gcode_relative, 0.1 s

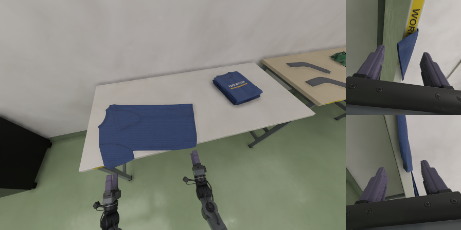R 458 -134 781, 98 17 10, -10 -2 100, 63. L 332 355 761, 96 15 24, -23 -4 97, 67. Base. Head 0 54. Camera 233 0 1521, 58 0 -81, 0 -100 0

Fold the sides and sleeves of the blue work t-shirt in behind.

T1 G91 G1 X7.6 Y1.3 Z0.7 A0.2 B-0.9 C0.7 S60.9
T2 G91 G1 X7.5 Y0.9 Z2.3 A0.2 B-1.7 C0.7 S65.7
